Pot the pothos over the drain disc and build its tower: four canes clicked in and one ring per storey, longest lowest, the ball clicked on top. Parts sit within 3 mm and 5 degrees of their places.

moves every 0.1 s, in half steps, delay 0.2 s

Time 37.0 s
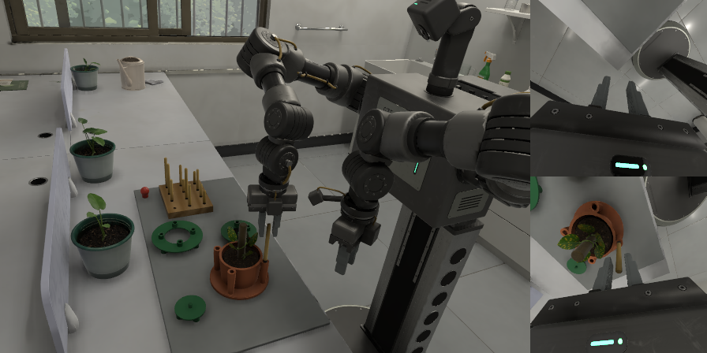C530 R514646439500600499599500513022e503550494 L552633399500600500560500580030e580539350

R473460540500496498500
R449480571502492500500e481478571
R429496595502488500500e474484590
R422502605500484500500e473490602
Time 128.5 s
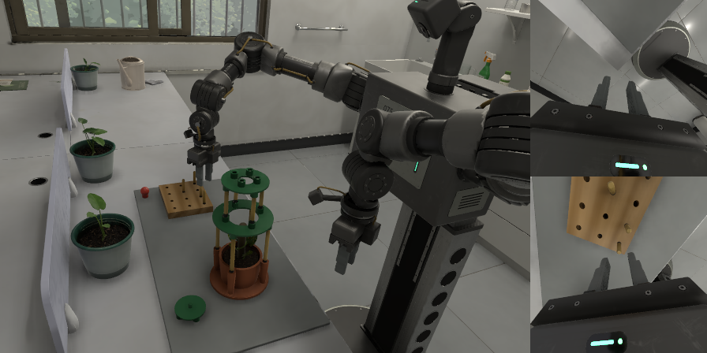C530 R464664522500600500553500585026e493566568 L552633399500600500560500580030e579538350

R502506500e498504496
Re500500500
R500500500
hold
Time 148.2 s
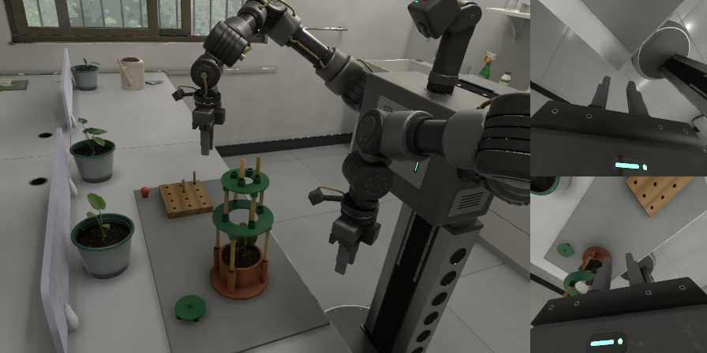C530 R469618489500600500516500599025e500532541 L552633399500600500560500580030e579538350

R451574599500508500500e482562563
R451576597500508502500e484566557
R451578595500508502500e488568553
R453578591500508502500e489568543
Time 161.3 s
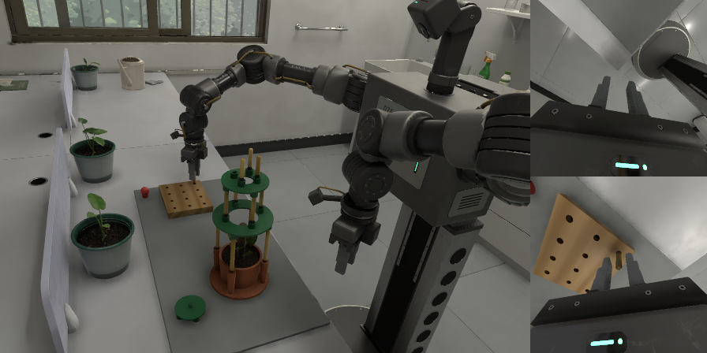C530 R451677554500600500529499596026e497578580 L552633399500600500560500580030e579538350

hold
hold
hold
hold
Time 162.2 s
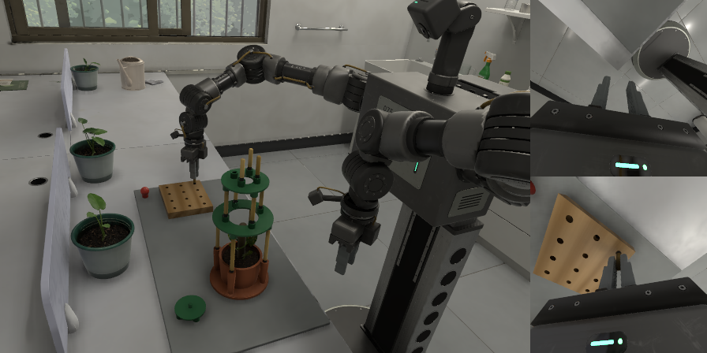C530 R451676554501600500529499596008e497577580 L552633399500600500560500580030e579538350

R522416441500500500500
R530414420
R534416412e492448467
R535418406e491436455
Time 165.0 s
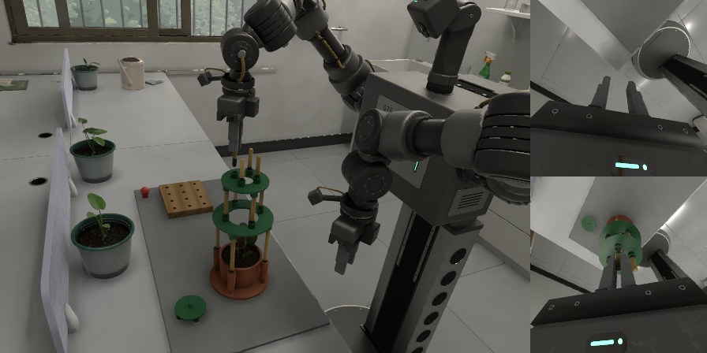C530 R491594447500600499529500596008e518518506 L552633400500600500560500580030e579538350

hold
hold
hold
hold
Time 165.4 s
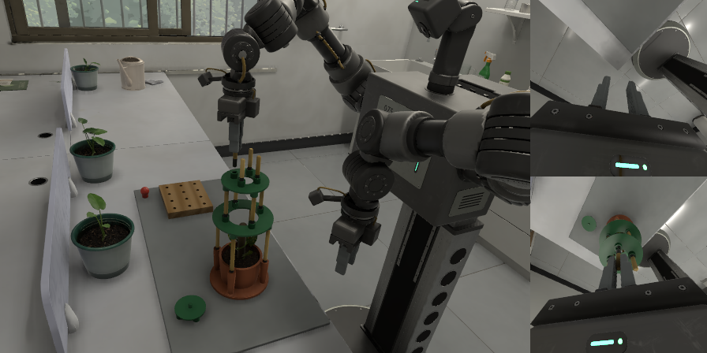C530 R491594446500600500529500596008e518518505 L552633399500600500560500580030e579538350

R502500502
hold
hold
hold
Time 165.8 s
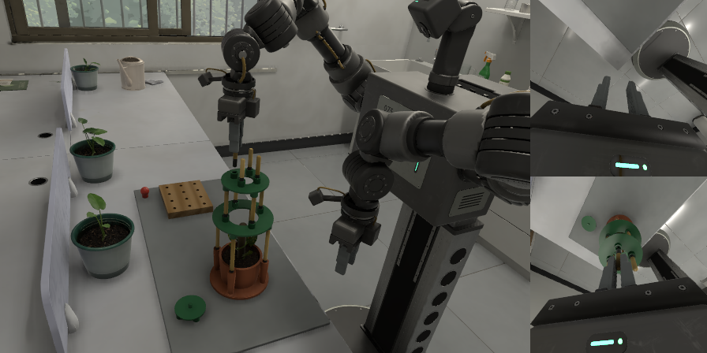C530 R491594446500600500529500596008e518518506 L552633399500600500560500580030e579538350

hold
R500510498
R500522498
R500530498
R498534500
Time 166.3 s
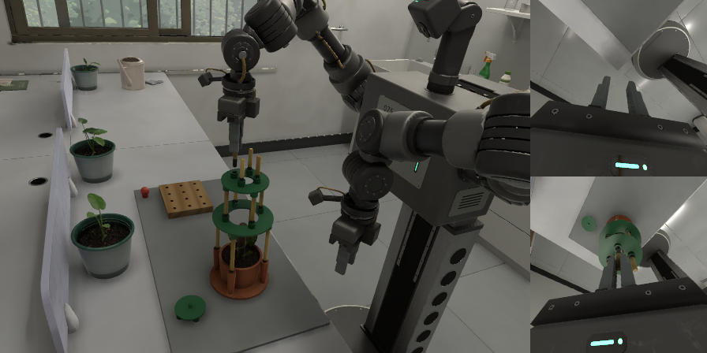C530 R491595446500600499529500596008e517518506 L552633399500600500560500580030e579538350

R500532500
R500526500
R500520500
R500518502
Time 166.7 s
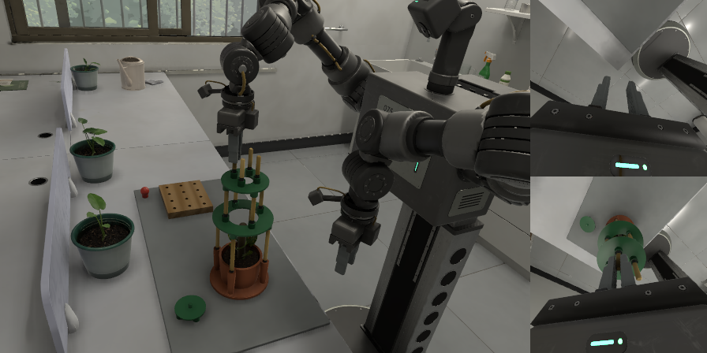C530 R491601446500600499529500596009e514521506 L552633399500600500560500580030e579538350

R498508502
R498496500
R498494500
hold
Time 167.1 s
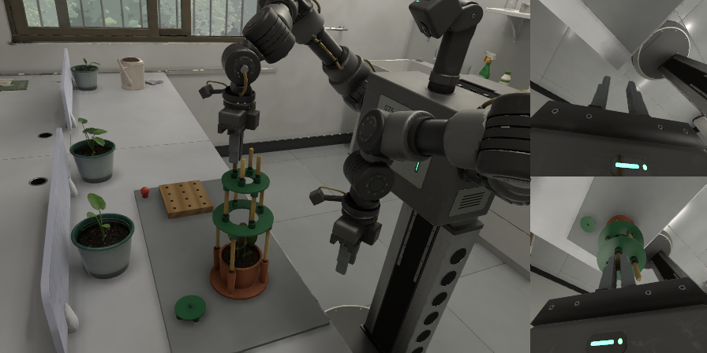C530 R491601446500600499529501596008e514522506 L552633399500600500560500580030e579538350

R502496502
hold
hold
hold
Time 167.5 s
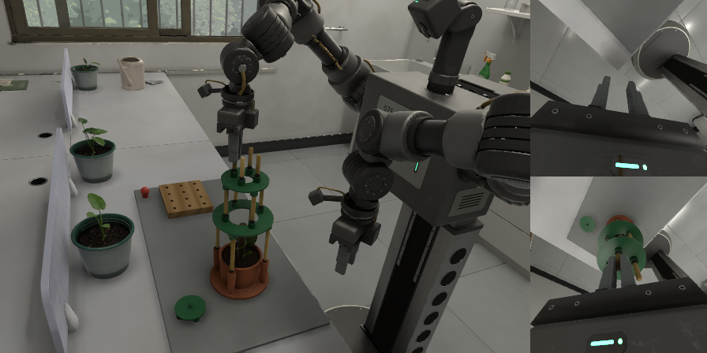C530 R491600446500600499529500596008e515521506 L552633399500600500560500580030e579538350

hold
R500504500
R500508500500500500513
hold
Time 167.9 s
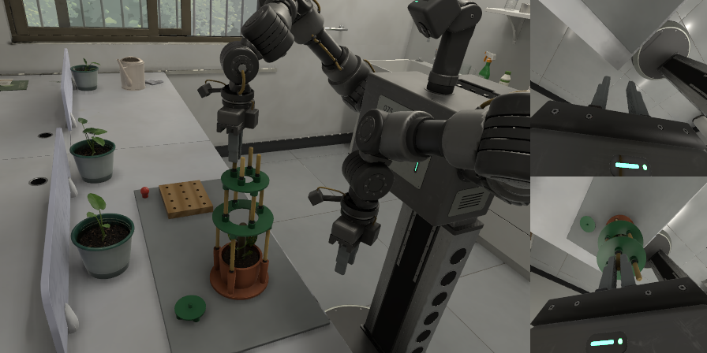C530 R491600446500600499529500596008e515521506 L552633399500600500560500580030e579538350

hold
hold
hold
hold
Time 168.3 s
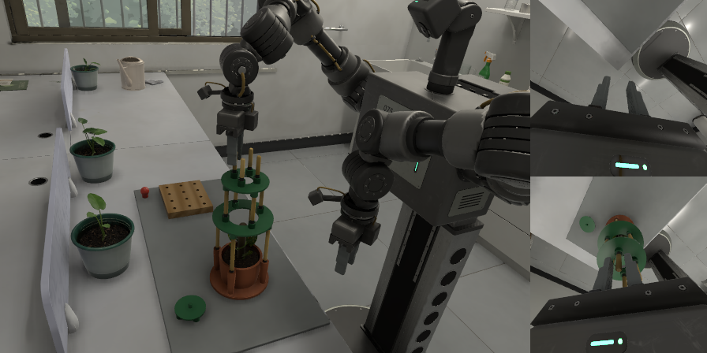C530 R491601446500600499529500596021e514522506 L552633399500600500560500580030e579538350

R502482500 L484508501
R500462502 L462516503502500502540
R500448506 L429528509504500504540
R499448518 L401536513505500508540
R498460552 L379540515507500513540e450542523
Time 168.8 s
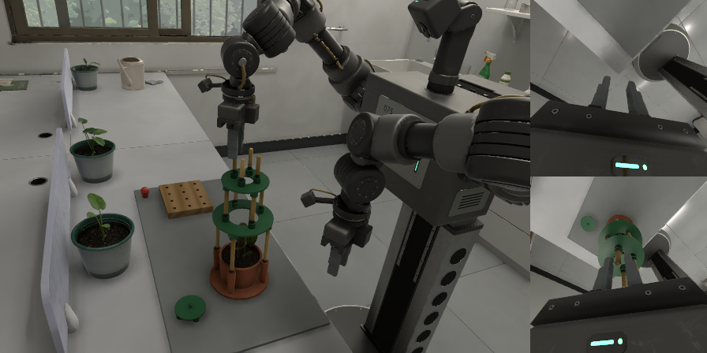C530 R491596446500600499529500596021e516520506 L547636400499600501560500580030e577540351

R497478592 L372538517509500515540e452542527
R496492620 L370536519511500515529e454544527
R497500632e491486624 L370536521511500515500
R498506636e497492626 L368540517511500517500
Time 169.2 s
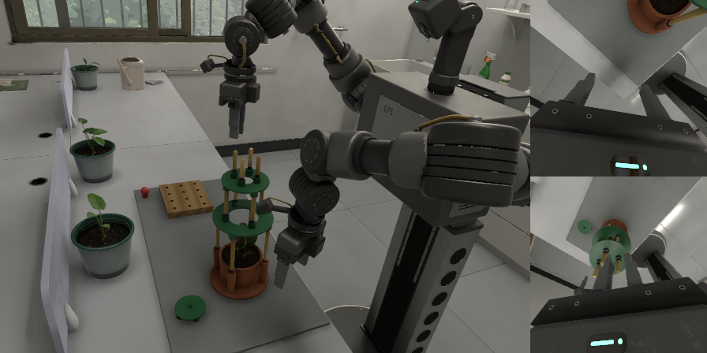C530 R491589459500600499529501596021e517515516 L522644402492599507560500580087e567548356

R499512632502500500500 L371544515513500519500
R497518626 L377554513511500517500
R498524618 L385566514511500515500
R498528588 L407578513509500513500
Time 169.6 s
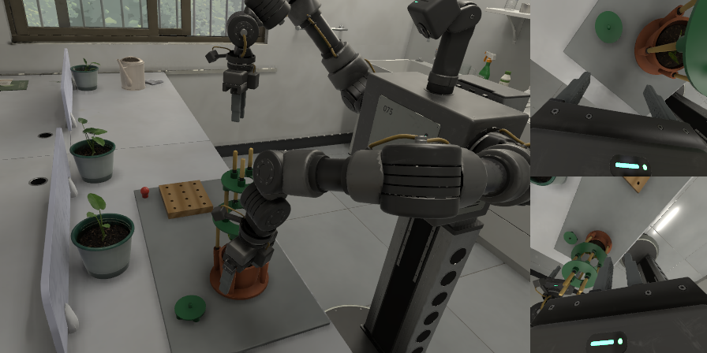C530 R490591487500600499529501596021e516513542 L495652406481597515561499580094e557559362

R498526552 L431584509507500513500e472572534
R501514520 L462574501
L486554499
L498534500
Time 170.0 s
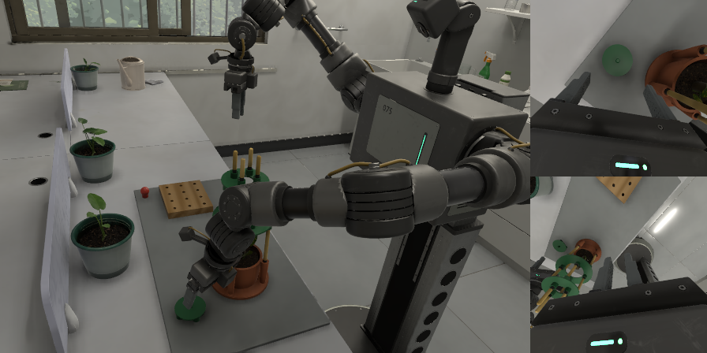C530 R489596503500600499529501596021e515517560 L478668409474595520561499579094e549575371

L500518500
L500508502
hold
L500500500
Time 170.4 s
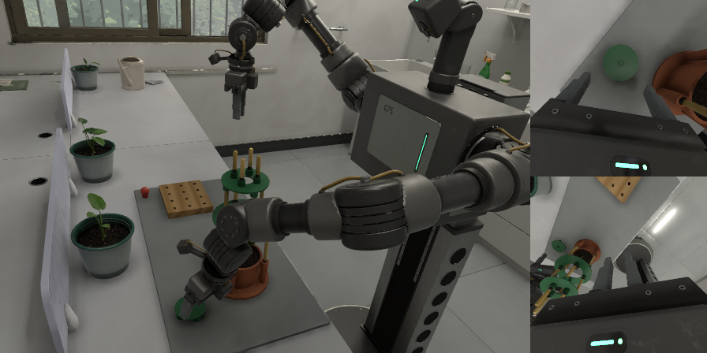C530 R490596503500600500529500596021e515517560 L477675408473594521561500579094e548581373

hold
hold
L487504511
L472510524500498502500
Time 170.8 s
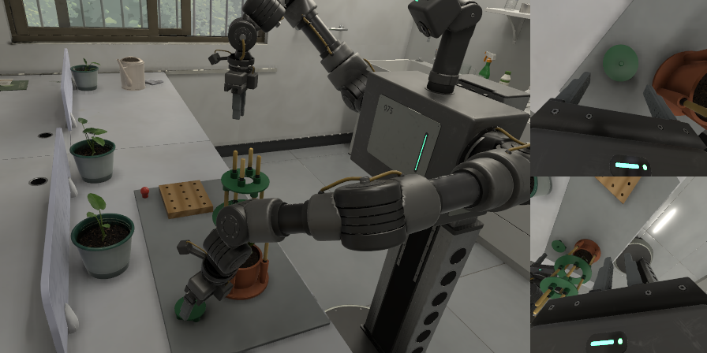C530 R490596503500600500529500596021e515517560 L477675408473594521561500579094e548581373

L464524530
L464534528
L477544518
L492546505
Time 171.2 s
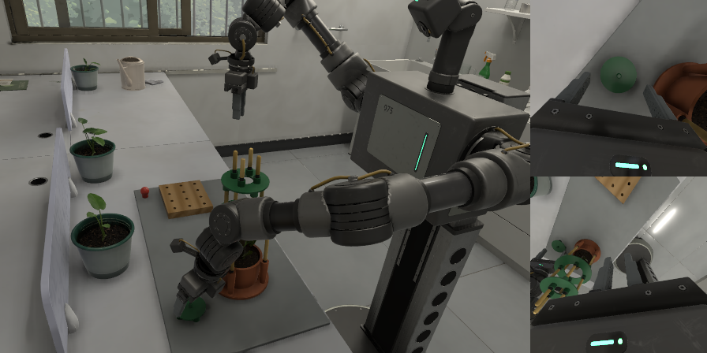C530 R489596503500600500529500596021e515517560 L471679413472594520560500580094e545585379

L500536498
L502522498
L500508500
hold
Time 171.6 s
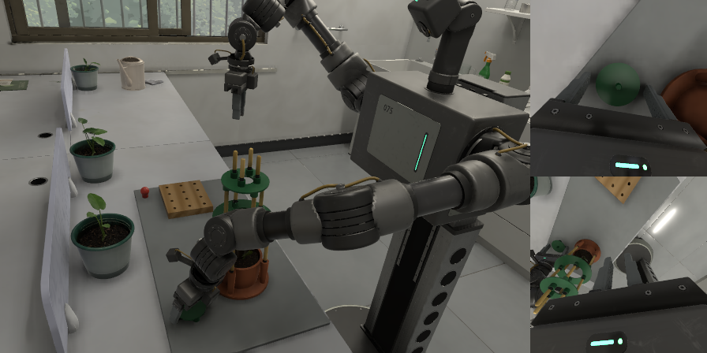C530 R489596503500600500529500596021e515517560 L469687414472594520560500580094e543592385

hold
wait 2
L500500500500500500474
hold
hold
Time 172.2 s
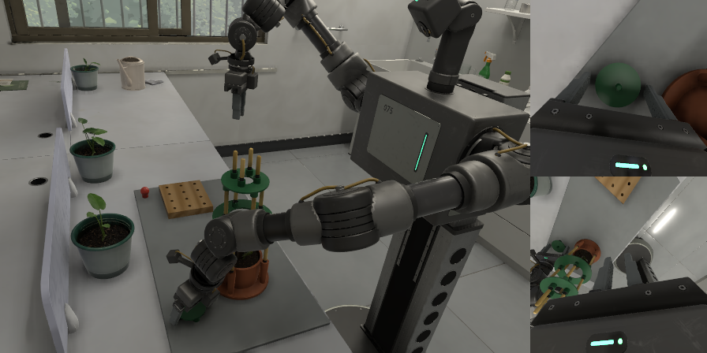C530 R490596503500600500529500596021e515517560 L469688414472594520560500580094e543593386

hold
hold
hold
hold
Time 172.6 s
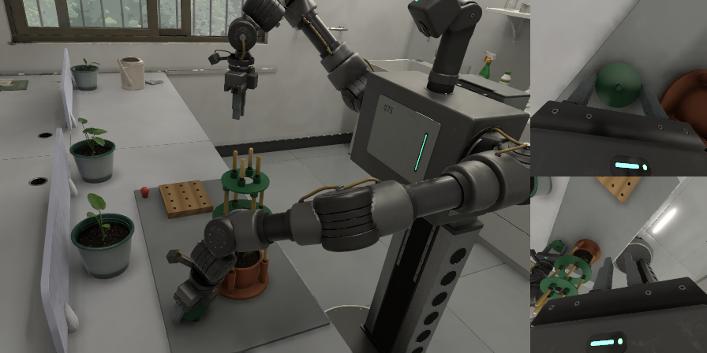C530 R489596503500600500529500596021e515517560 L469688414472594520560500580073e543593386

L500500500500500500494
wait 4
L502480500
L500458500
L498422498e501438482
R502500500 L500392498e504416478
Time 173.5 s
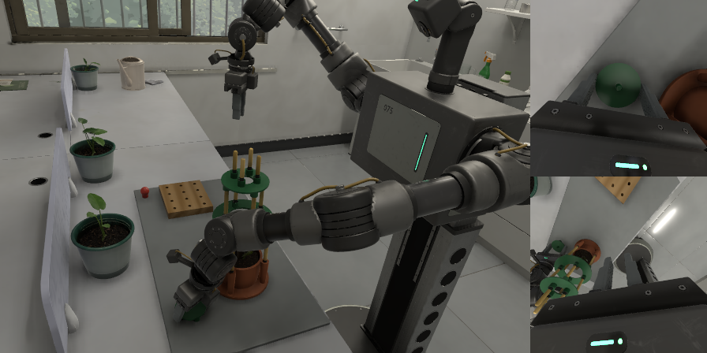C530 R489596503500600500529500596021e515517560 L469687414472594520560500580073e543592385

L502370500500506500500
L504368502502512498500
L504368504502520498500
L505366508500528500500
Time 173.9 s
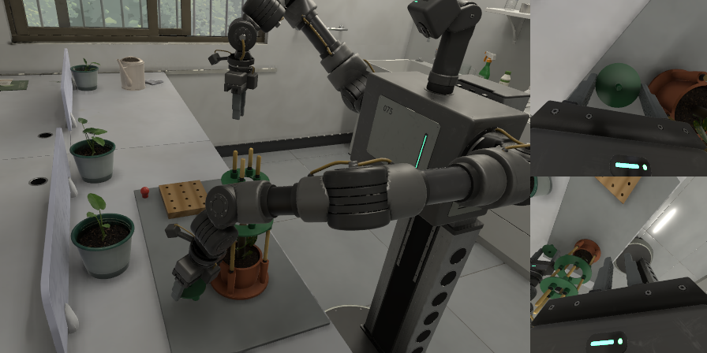C530 R490596503500600500529500596021e515518560 L469666414472594521561501579073e544577381

L509366511500534500500e515406513
L515368515500536500500e517408521
L519368519500540500500e518412529
L522370524500542500500
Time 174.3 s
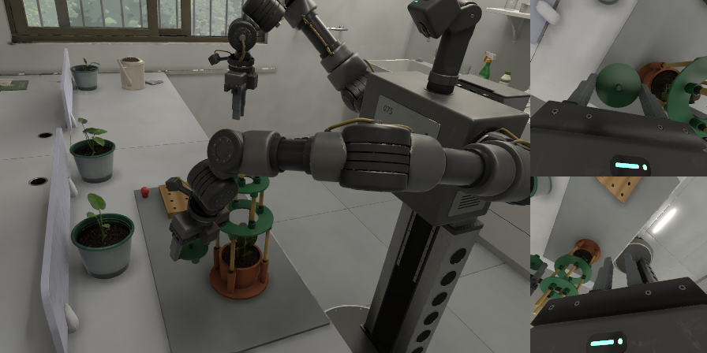C530 R489596503500600500529500596021e515518560 L471639415477594526574500567073e547559380

L526372530500544500500
L532376534500544498500
L539382543500542498500
L548388552500540500500
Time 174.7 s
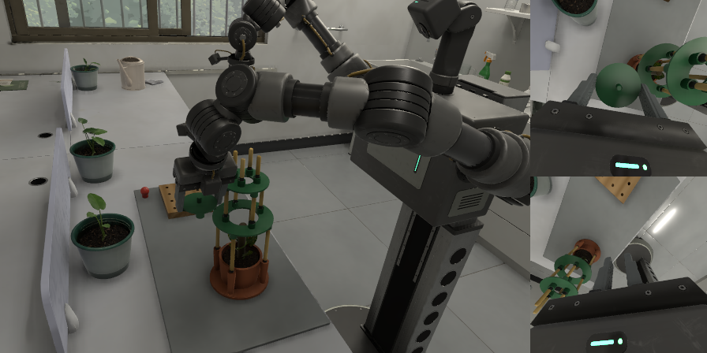C530 R490596503500600500529500596021e515518560 L475611420485594531591501542073e551541387

L560400562500538500500
L567418571500536500500
L569458573500530500500
L563498569500522498500
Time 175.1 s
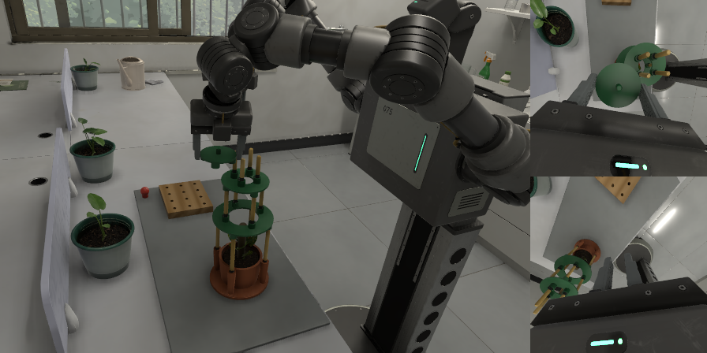C530 R489596503500600500529500596021e515518560 L485588431495594534599501513073e557526397

L539528543500514498500
L515540517e495510482
L502534502502502500500e495510484
L500522500
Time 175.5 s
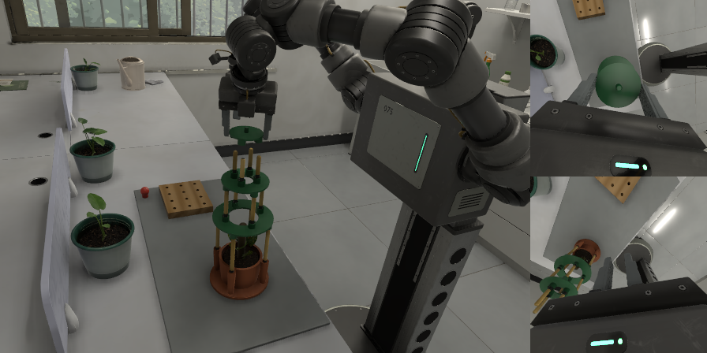C530 R490596503500600500529500596021e515518560 L497584444501594534600500496073e561521397

hold
L502502500
hold
hold
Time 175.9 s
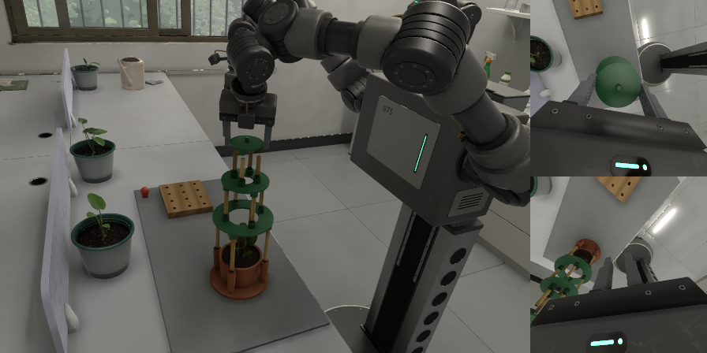C530 R490596503500600500529500596021e515518560 L497590445501594535600500495073e560523395

hold
L500510500
L502520500
L502524500
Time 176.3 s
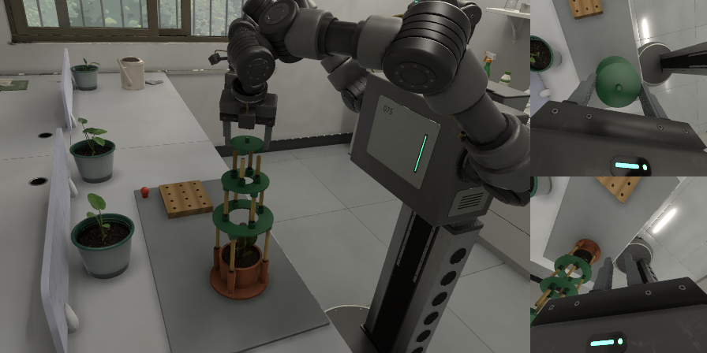C530 R490596503500600500529500596021e515518560 L497590445501594535600501495073e560523395

L502524500
L500520500
L500514500
hold
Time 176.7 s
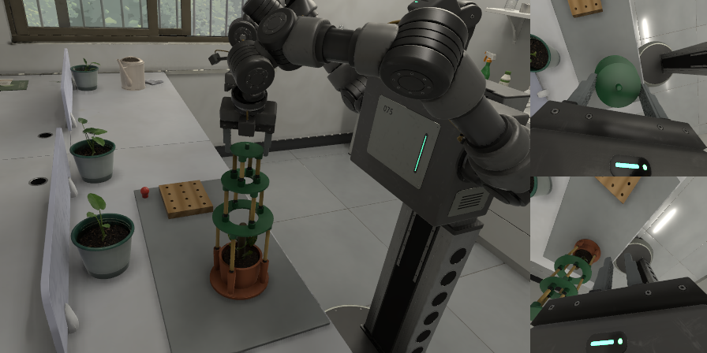C530 R490596503500600500529500596021e515518560 L498594445501594534600501495073e559525393

hold
hold
L500504500500500500517
hold
hold
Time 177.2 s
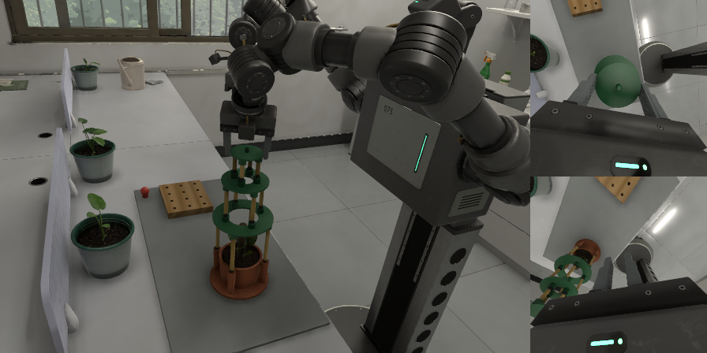C530 R490596503500600500529500596021e515518560 L498596445501594535600501495073e559526392

hold
hold
hold
hold
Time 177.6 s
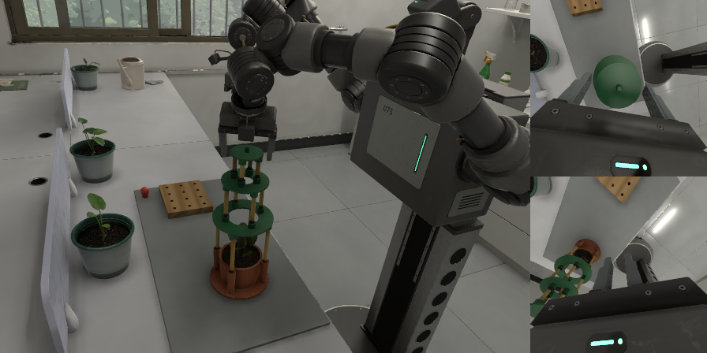C530 R490596503500600500529500596021e515518560 L498596445501594535600501495090e559526392

R488512505 L500480500
R471526512500496502526 L500460498
R444548524498492506500e479526509 L503448492498500500500
R424566533497490508500 L507450480496500500500
R409578538497488510500 L522462443490500499500
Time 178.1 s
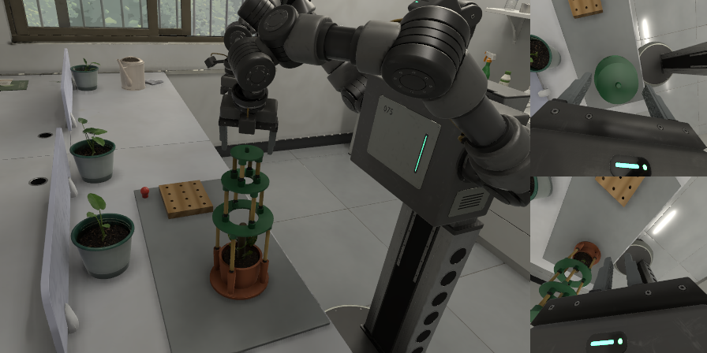C530 R486600505499600500527500596021e514519561 L498591444501594535600501495090e560524393

R403582539499484512500e457566517 L535480402486500499500
R401582539499482514500e456576521 L545494375480500501500
R401580537499480514500e458580521 L550502367476500500500
R401580541499478516500e462584521 L552508363474500500500
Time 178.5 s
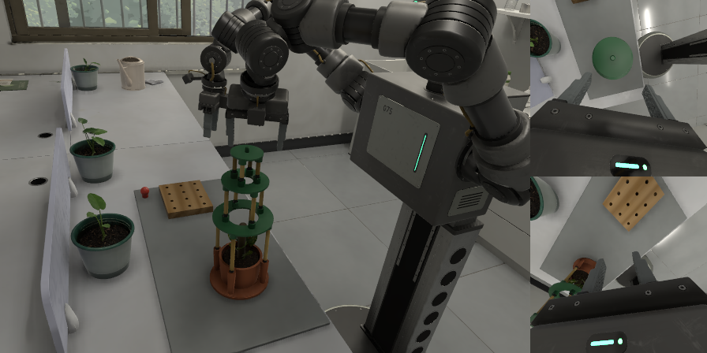C530 R467616513493600498517503598047e507529563 L503584430501596527600500495090e567517391

R401580543499478516500e466588522 L550512367474500500500
R399580541501480518500e471584514 L547518371474500500500e539492455
R399582539501480518500e473580506 L545524379478500500500e528506446
R401582537501480516500e478576500 L533528408484500499500e519512453
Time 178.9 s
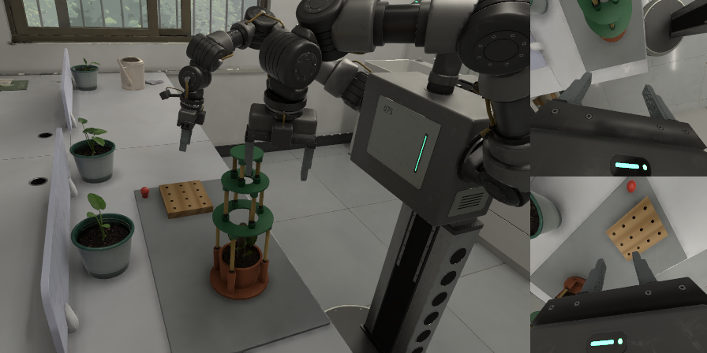C530 R446633521484599495501505600047e499547567 L514586403500600510600500496090e578511383

R405584539501480516500 L520526441490500499500e510510471
R405586539503482516500 L510516477e505504488
R409588538503484514500e478580470 L502506496
R419590534501486512500
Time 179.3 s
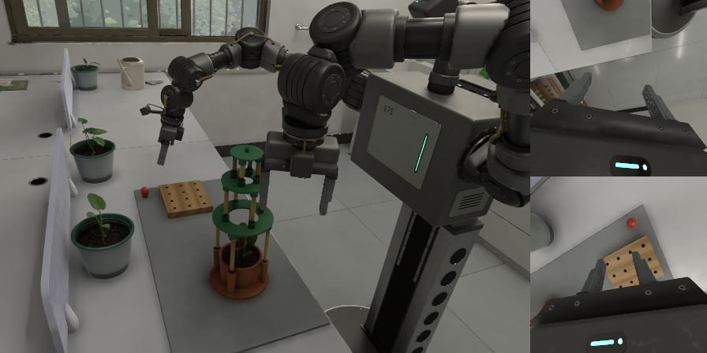C530 R426650529474596493487503599047e493562566 L520591386500600500600500496090e583513373

R434588527501490510500
R459572515501494508500
R482552505500496506500
R496530500
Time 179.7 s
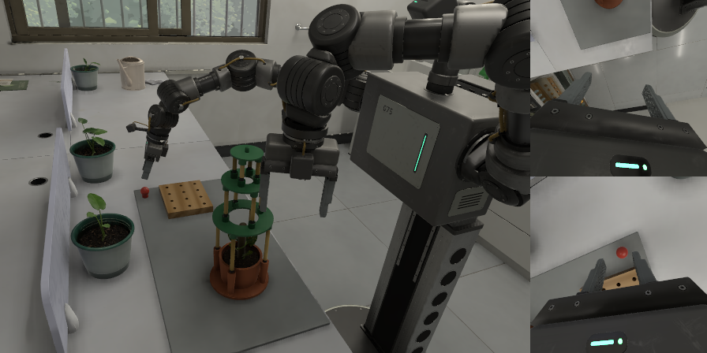C530 R411669535468595492478500598047e489578559 L519592386500600500600500495090e583513373

R500518500
hold
hold
hold
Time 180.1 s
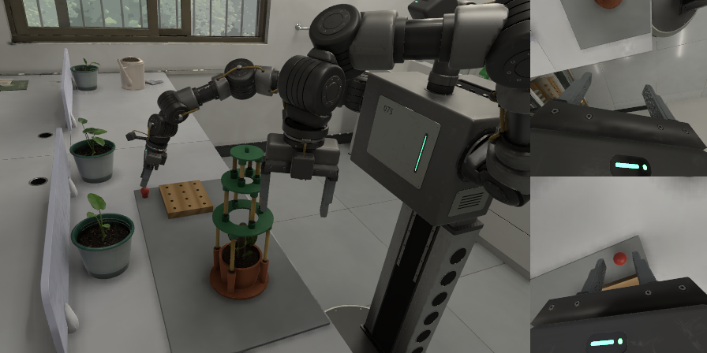C530 R410675536467594492477501597047e489585557 L520592386500600500600500495090e583513373

hold
hold
R498518500
R498538498502500500500
R498550498
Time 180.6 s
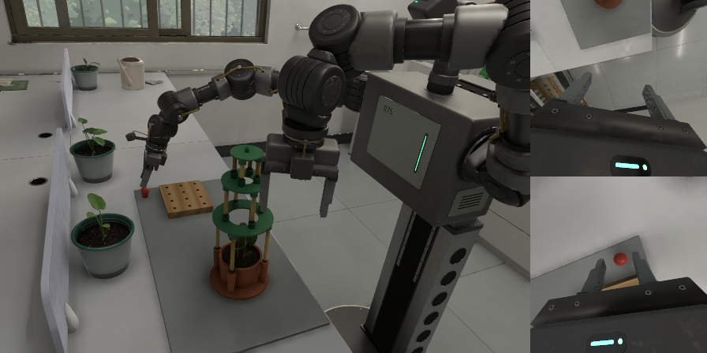C530 R410675536466594492477501597047e489585557 L520592386500600500600500495090e583513373

R498546498
R500536500
R500520500
R500508500
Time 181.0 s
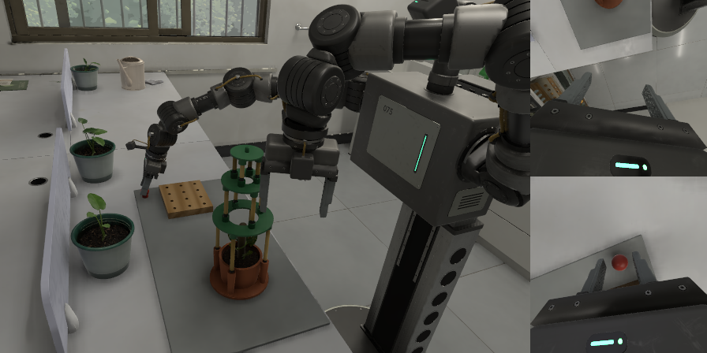C530 R409684535467594492477500597047e488592553 L519592386500600500600500495090e583513373

hold
hold
hold
R500498500500500500460
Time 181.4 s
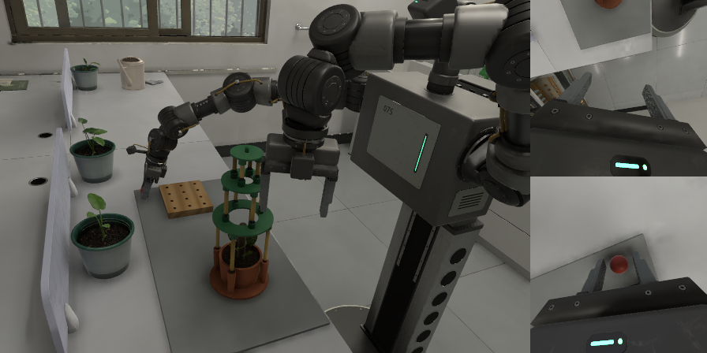C530 R409687535466594492477500597047e488594551 L520592386500600500600500495090e583513373

R502500500500500500460
R502500500500500500460
R500500500500500500460
R500498500500500500469
hold
